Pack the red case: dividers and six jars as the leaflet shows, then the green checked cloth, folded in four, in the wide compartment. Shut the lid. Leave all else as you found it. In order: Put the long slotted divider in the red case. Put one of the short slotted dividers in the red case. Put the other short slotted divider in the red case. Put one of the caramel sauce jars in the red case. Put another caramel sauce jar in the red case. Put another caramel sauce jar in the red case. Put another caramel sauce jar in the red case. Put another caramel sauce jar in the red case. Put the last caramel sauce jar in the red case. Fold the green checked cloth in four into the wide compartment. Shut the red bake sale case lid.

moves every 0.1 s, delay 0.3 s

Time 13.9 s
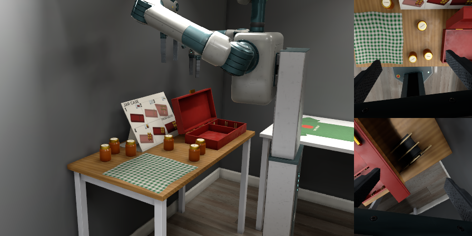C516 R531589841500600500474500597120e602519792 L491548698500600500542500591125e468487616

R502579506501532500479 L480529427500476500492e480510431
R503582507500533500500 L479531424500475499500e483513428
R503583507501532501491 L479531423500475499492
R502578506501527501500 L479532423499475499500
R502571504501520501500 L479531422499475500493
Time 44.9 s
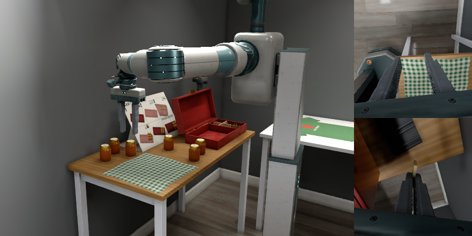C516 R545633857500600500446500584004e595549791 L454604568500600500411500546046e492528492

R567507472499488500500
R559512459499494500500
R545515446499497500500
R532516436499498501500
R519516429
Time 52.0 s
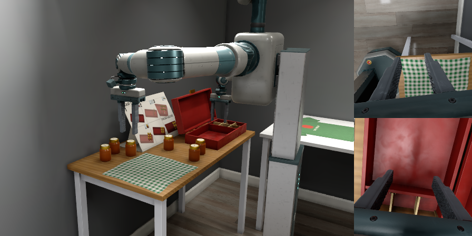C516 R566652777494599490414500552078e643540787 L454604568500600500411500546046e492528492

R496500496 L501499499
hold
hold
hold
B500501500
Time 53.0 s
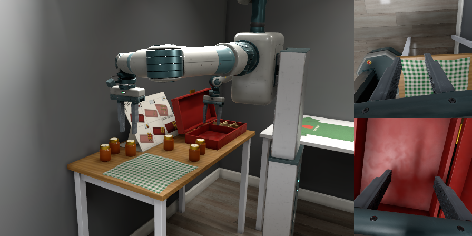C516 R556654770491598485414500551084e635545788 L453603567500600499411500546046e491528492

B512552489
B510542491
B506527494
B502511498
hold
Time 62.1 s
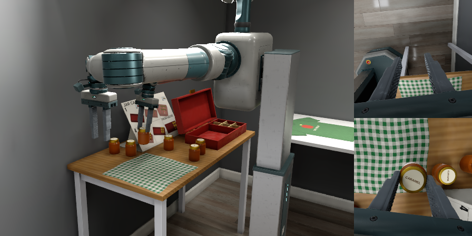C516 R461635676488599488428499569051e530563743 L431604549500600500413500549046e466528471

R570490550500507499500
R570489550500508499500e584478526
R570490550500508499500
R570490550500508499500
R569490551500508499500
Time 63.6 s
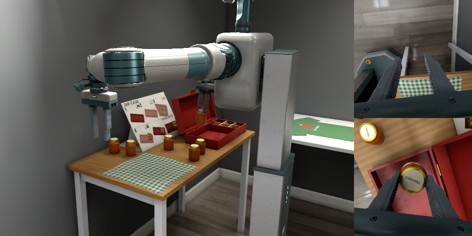C516 R539627744486599492453500589051e630537759 L431604549500600500413500549046e465528472

R539505576501508500500
R539505575501508500500
R539504575501508500500
R539504575501508500500
R537504573501507500500
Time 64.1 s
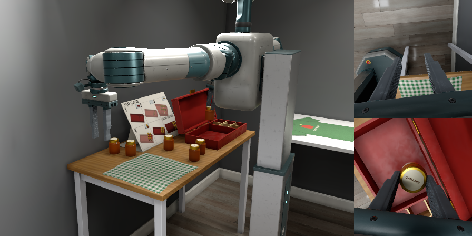C516 R555629775484599494464500593051e640531755 L431604549500600500413500549046e465528472

R536504569501507500500
R531504560501506500500
R524503546501505500500
R516501530
R509499515501502500500
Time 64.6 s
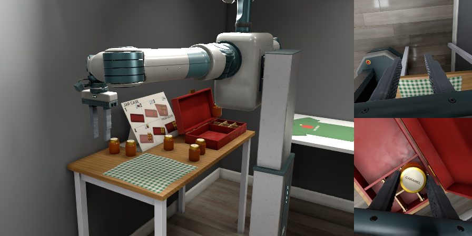C516 R570632806483598495474501597051e639532756 L431604549500600500413500549046e465528472

hold
hold
hold
hold
hold
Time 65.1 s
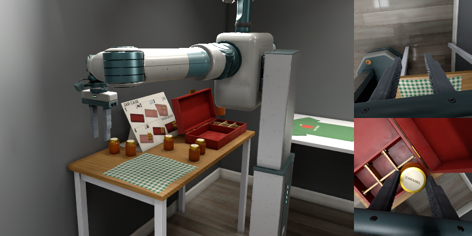C516 R577633820483598496479500598051e635535758 L431604549500600500413500549046e465528472

hold
R499498498
R498498497
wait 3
R501507500
R502517500
R502525500
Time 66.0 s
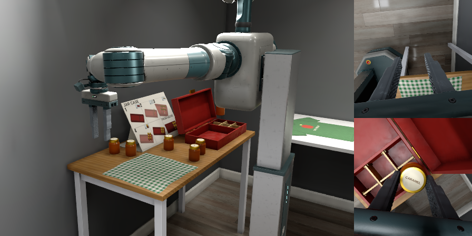C516 R576633819483598497479500598051e634535758 L431604549500600500413500549046e465528472

R502527500
R501525499
R501522499
R500523498
R501524499
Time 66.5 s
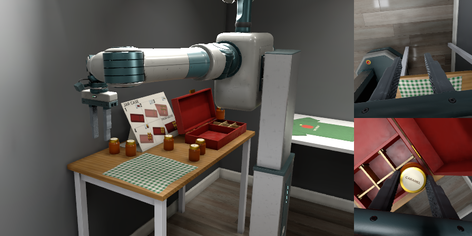C516 R577642820483598496479500598051e632538759 L431604549500600500413500549046e465528472

R501524499
R501522499
R501517499
R501512498
R501506499
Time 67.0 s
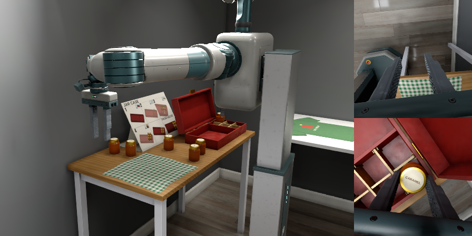C516 R577652820483598496479500598051e628542760 L431604549500600500413500549046e465528472

hold
hold
hold
hold
R500501499500500500511
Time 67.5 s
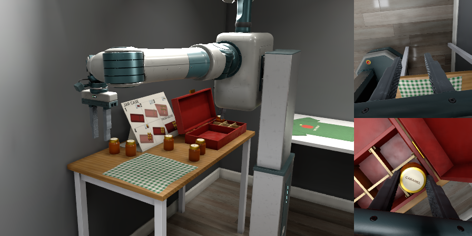C516 R577657820483598497479500598051e626545760 L431604549500600500413500549046e465528472

hold
hold
hold
R501493499
R501483499
R498472495
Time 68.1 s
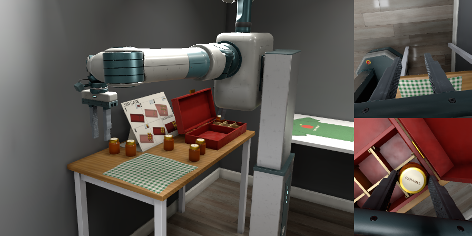C516 R577657820483598496479500598062e626545760 L431604549500600500413500549046e465528472

R494464489
R486462476500499499500
R476464462500498499500
R466468448500497499503
R460470441500497499500
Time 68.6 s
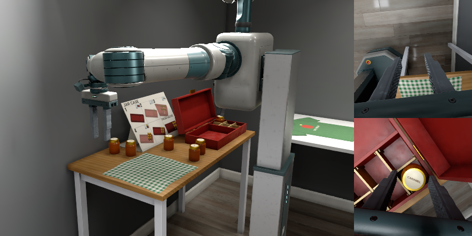C516 R576651819483598497479500598062e629542760 L431604549500600500413500549046e465528472

R459470438501497498504
R459470437501497498500
R459470437500497498500
R459470436500497499500
R458470437500497499500
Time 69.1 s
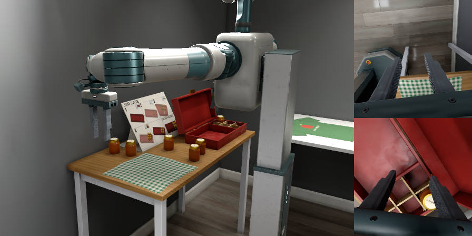C516 R563637799485599497476499597067e636534757 L431604549500600500413500549046e465528472

R458470436500497498500
R458470437500497498504
R459470437500497498500
R458472438500497498500e461514515
R455475438500497498500e451516516
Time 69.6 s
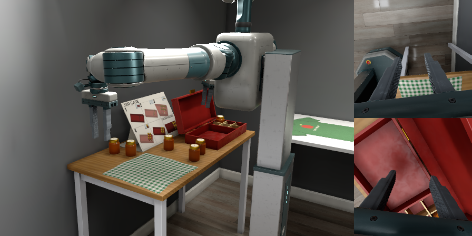C516 R544624771488599498471498596067e634534758 L431604549500600500413500549046e465528472

R451481440500497498503e438521516
R446488441500497498500e428524515
R443497446500497498500
R440505450500497498500
R438513454500496498503
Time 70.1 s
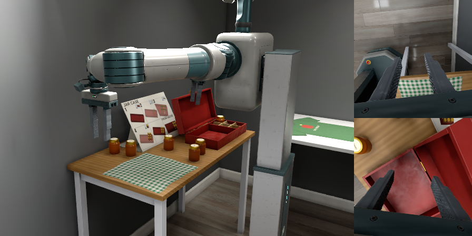C516 R528614748491600499468498595074e618541763 L431604549500600500413500549046e465528472

R436519458
R435523460501497499500
R435525462501497499500
R435525462501497499500e421522477
R435525463501497499500
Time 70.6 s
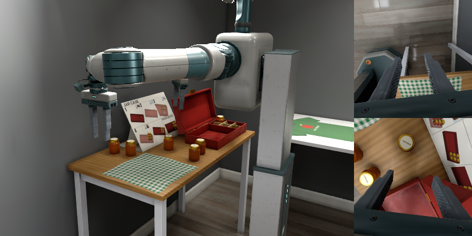C516 R500618726494600498463499593077e584552765 L431604549500600500413500549046e465528472

R435525463501497499504
R435525463501497499500
R435525463501497499505
R435525463501497499500
R437524465500497500500
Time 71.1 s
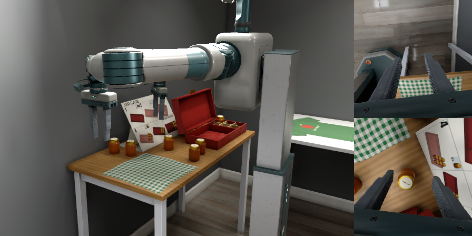C516 R473629710497600499459500591081e551562755 L431604549500600500413500549046e466528471

R441523467500497500500
R451520473
R463515479501498500500
R476509488
R488504494
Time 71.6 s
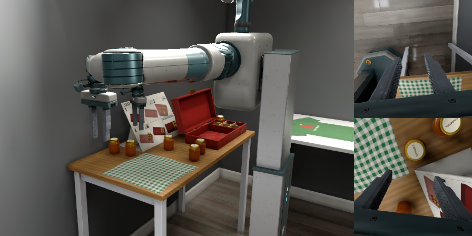C516 R446639695500600499455501590082e524567737 L430604549500600500413500549046e466528471

hold
hold
hold
hold
hold
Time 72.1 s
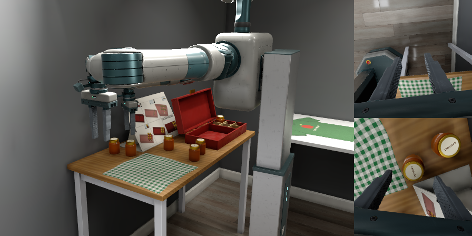C516 R438643690501600500454500589082e515569727 L431604549500600500413500549046e466528471

hold
R502499502
hold
R502499502
R502499501
R502499501
hold
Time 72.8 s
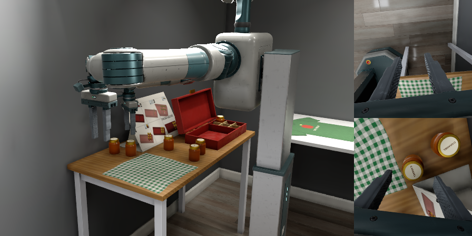C516 R438643691500600500454500589082e515569727 L431604549500600500413500549046e466528471

hold
R502509500
R502520500500500501496
R503531500
R503535501
R502534501
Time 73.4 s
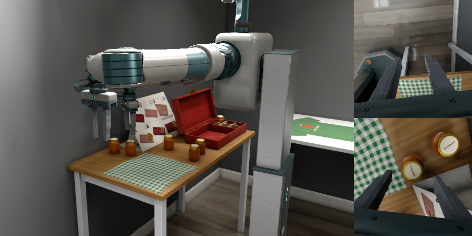C516 R438644691500600500454500589081e515569727 L431604549500600500413500549046e466528471

R502529501
R501518501
hold
hold
hold
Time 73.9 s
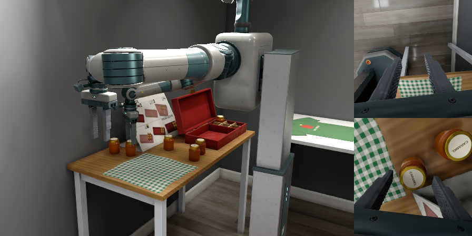C516 R439657691500600500454500589078e516575725 L431604549500600500413500549046e466528471

R502499500499500500460
hold
hold
R501499500500500500500
hold
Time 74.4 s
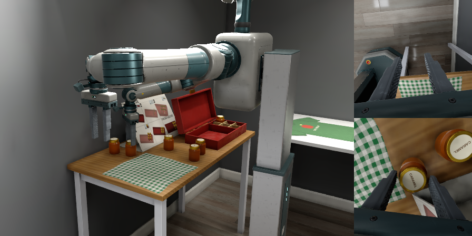C516 R439659691500600500454500589051e516576724 L431604549500600500413500549046e466528471

hold
hold
R501489500
R503479500
R511468499
R523463496500501500500
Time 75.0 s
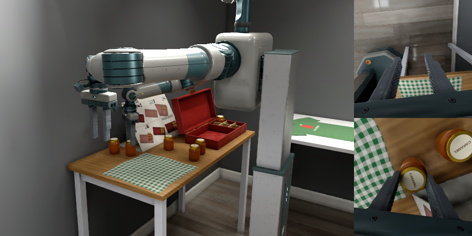C516 R439659691500600500454500589051e516576724 L431604549500600500413500549046e466528471

R542465493500502500500
R558469489500503500500
R572474489
R578476491499503499500
R579477499499503499500
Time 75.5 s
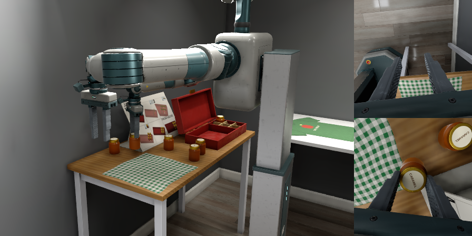C516 R447647690499600500455499590051e520572730 L430604549500600500413500549046e466528471

R579478508499504499500
R577480520
R575482530500503499500
R571484540500503499500
R567485546500504499500
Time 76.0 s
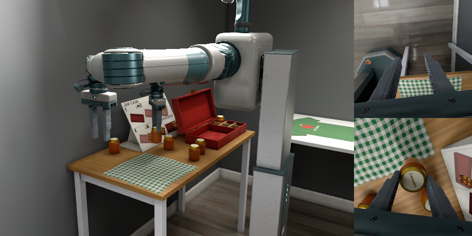C516 R477638689499600500459499591051e538571745 L431604549500600500413500549046e466528471

R565485550500504499500
R564486551500503499500
R564486552500503499500e584467519
R563487553500503499500
R560489555500503499500
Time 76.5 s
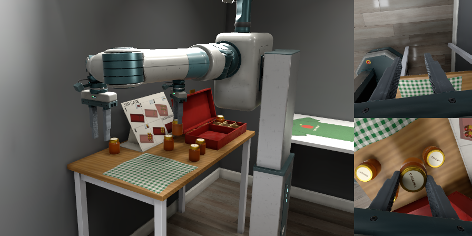C516 R505631706499600500464500593051e567565759 L431604549500600500413500549046e466528471

R557491557500503499500
R552494561500503500500
R548497565501503500500
R543500569501503500500
R540503571501504499500
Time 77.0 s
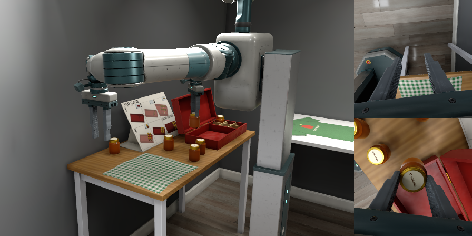C516 R529627729500600500468500595051e603551765 L431604549500600500413500549046e466528471

R537505572
R536505572501503500500
R535505573501503500500
R535505573501504500500
R535505573
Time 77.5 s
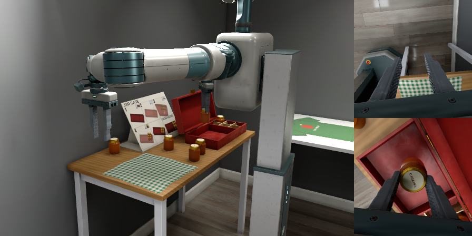C516 R546629757500600499472501596051e627539761 L431604549500600500413500549046e466528472

R535506572501503500500
R533505568502503500500
R530504562502503500500
R524503549
R517502535
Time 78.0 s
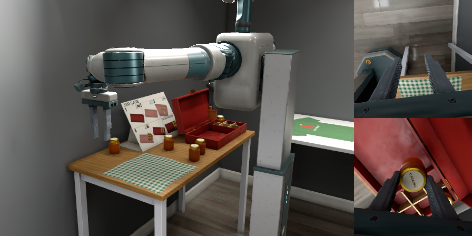C516 R560632788500600499476501597051e634535758 L431604549500600500413500549046e465528472

R509500519501501500500
R504499508
hold
hold
hold
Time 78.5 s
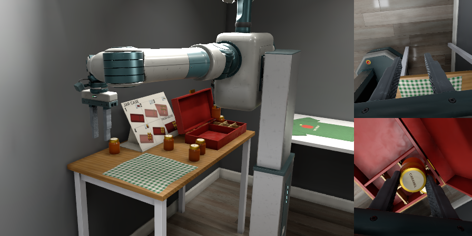C516 R568634805500600500479500598051e633536758 L431604549500600500413500549046e465528472

hold
hold
R500497497
R499497497
hold
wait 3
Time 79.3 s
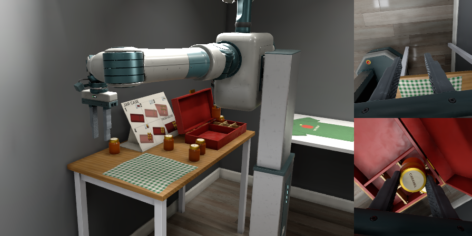C516 R568634805500600501479499598051e633536758 L431604549500600500413500549046e465528472

R501508499499500500500
R502517500
R502526500
R502527500
R501525499
R501522499
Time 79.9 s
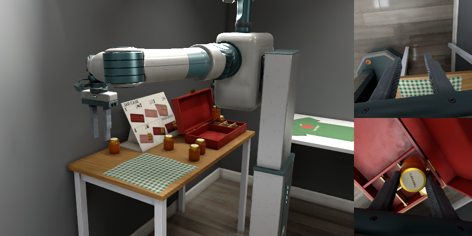C516 R568637805500600500479500598051e632537759 L431604549500600500413500549046e465528472

R501523498
R500525498
R500525498e488510504
R500522499e489508503
R500516500
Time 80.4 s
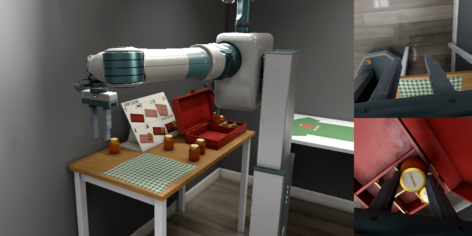C516 R568648806500600500479500598051e629541760 L431604549500600500413500549046e465528472

R500512499
hold
R501502499
hold
hold
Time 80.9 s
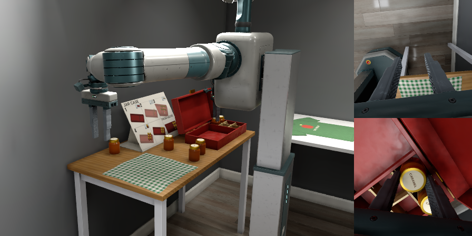C516 R568657805500600500479500598051e625544761 L431604549500600500413500549046e465528472

hold
R501502499500500500511
hold
hold
hold
R501493499
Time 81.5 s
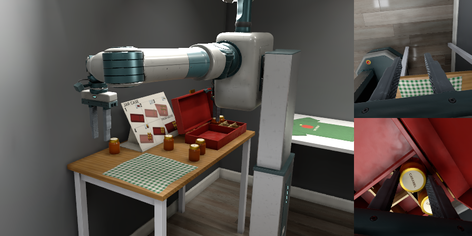C516 R568657805500600500479500598062e625544761 L431604549500600500413500549046e465528472

R501482499
R497473494500497500500
R492467484500492500500
R482471467500484500505
R472479450500476500500
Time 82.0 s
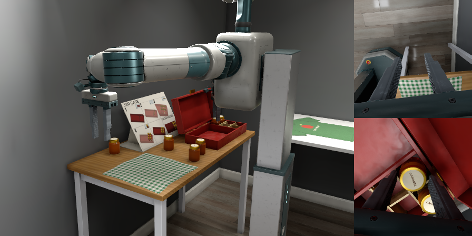C516 R568655805500600500479500598062e625544761 L431604549500600500413500549046e465528472

R464487437500469500506
R460491429500465500500
R459492426499463500503
R459493425499463500500
R459493426499463500503
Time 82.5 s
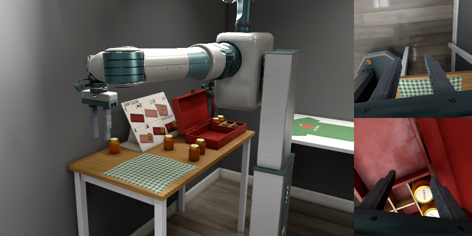C516 R558646789500600501452499588069e629540760 L431604549500600500413500549046e465528472

R459493426499463500500e470517508
R459493426499463500503e462518509
R458492426500464500500
R458493426500464500503
R457493427500464500500
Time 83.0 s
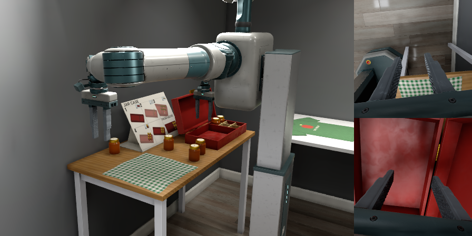C516 R541643758500600500414500551078e622544762 L431604549500600500413500549046e465528472

R454494430499466500500
R447494436499470500500e424526500
R439496444499475500503
R432497453500481500500
R426499464500487500500
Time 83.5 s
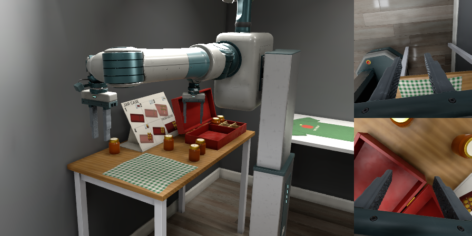C516 R523640728500600500400500502081e601554764 L431604549500600500413500549046e465528472

R422500474
R419501481500496501500
R418501485
R418501486
R417501487
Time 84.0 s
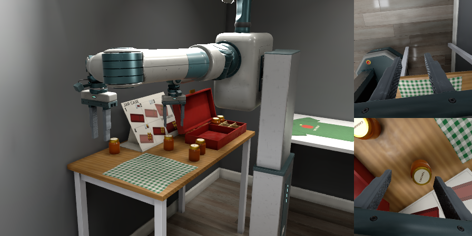C516 R493640712501600500402501480084e567564760 L430604549500600500413500549046e465528472

R417502487
R417502488
R417501488
R417501488
R420501488
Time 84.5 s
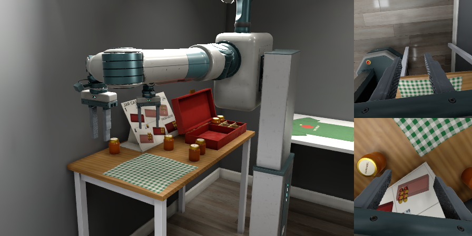C516 R459641705501600500402501478084e537566746 L430604549500600500413500549046e466528471

R425502489
R436501492
R451500494
R468500497
R483499500
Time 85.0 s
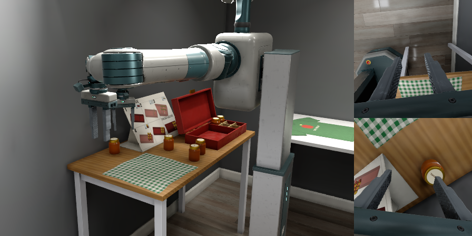C516 R426642700501600499402501478084e510564723 L430604549500600500413500549046e466528471

hold
hold
hold
hold
hold
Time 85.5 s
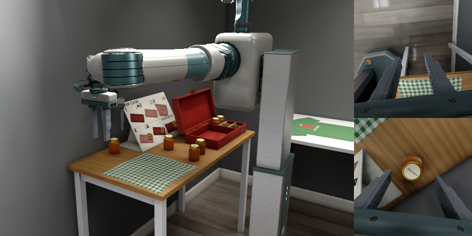C516 R414643698500600500402500479084e498561707 L431604549500600500413500549046e466528471

hold
R503499501
R504499501
hold
R503499501
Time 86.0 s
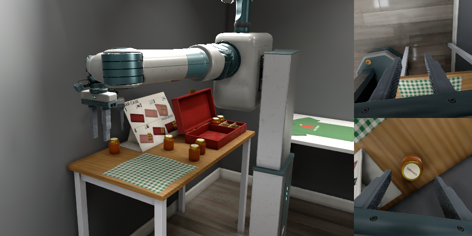C516 R414643698500600500402500479084e498561707 L430604549500600500413500549046e466528471

hold
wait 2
R502509501500501500496
R502520501500501500494
R502531501
R502535501
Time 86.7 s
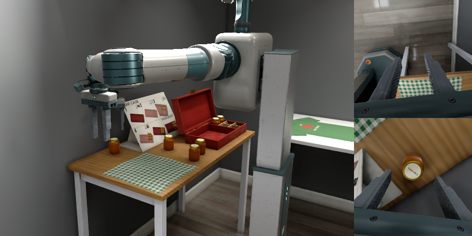C516 R414643699500600500402500479084e499562708 L431604549500600500413500549046e466528471

R502533501
R502528501500500500500
R502517500
hold
hold
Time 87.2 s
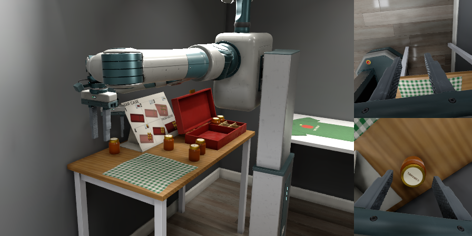C516 R415653699500600500402500480078e498567702 L430604549500600500413500549046e466528471

hold
R502499501500500501460
hold
hold
R503498500500500500500
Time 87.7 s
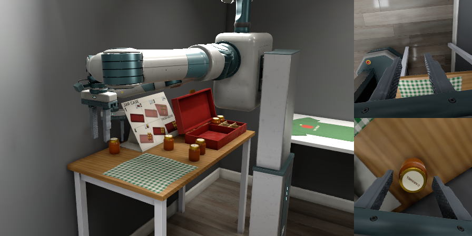C516 R415659699500600500402500479078e497569699 L431604549500600500413500549046e466528471

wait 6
R503497499
hold
hold
hold
R502487500
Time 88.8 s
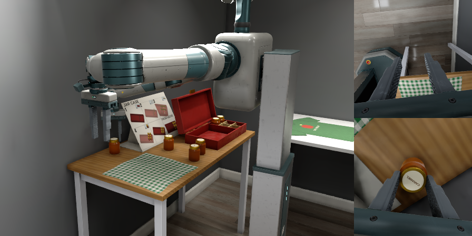C516 R415659699500600500402500479051e497569700 L431604549500600500413500549046e466528471

R503477500
R511467499
R523463497500499500500
R538467493
R549473491499498500500
